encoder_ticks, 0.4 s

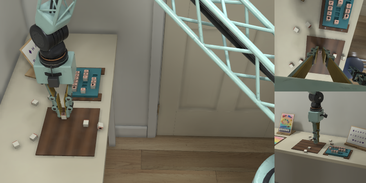R joints 36 56 99 0 25 -127, 678 -475 55, 0 0 -100, -100 0 0, 17. Torso joints 244. Base. Camera 406 424 1035, 1 -71 -70, -100 -2 1
2461,2683,3177,2051,2330,607,17,244,0,0,2048

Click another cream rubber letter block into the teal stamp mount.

2513,2677,3143,2052,2373,555,9,244,0,0,2048
